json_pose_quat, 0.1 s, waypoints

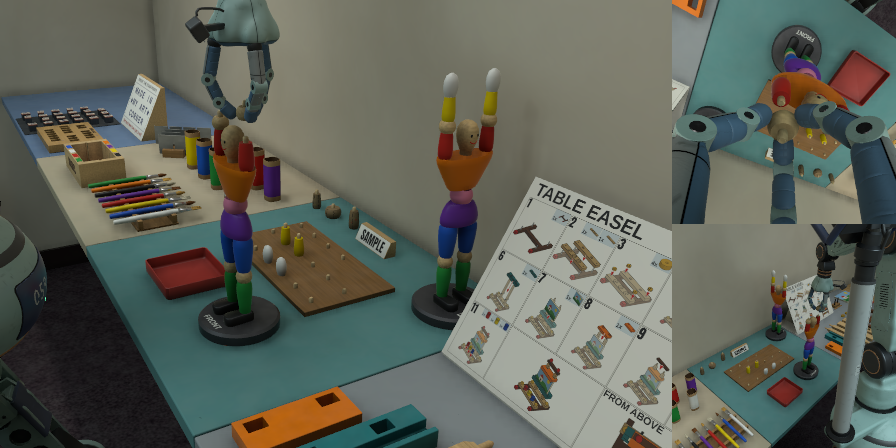R 387 -38 365, -1 0 -100, -30 95 1, 21, tips 0 -19 147, 16 9 147, -16 9 147. Base. Camera 318 -963 593, 20 90 -40, 98 -20 2
{"arm": {"position": [0.387, -0.038, 0.365], "rotation": [0.003, 0.153, -0.988, -0.002], "gripper": 0.021, "thumb": [0.000, -0.019, 0.147], "index": [0.016, 0.009, 0.147], "middle": [-0.016, 0.009, 0.147]}, "base": [0.000, 0.000, 0.000]}

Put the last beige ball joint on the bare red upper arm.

{"arm": {"position": [0.386, -0.043, 0.353], "rotation": [0.004, 0.154, -0.988, 0.002], "gripper": 0.006, "thumb": [0.000, -0.017, 0.145], "index": [0.012, 0.007, 0.145], "middle": [-0.013, 0.007, 0.145]}, "base": [0.000, 0.001, 0.000]}
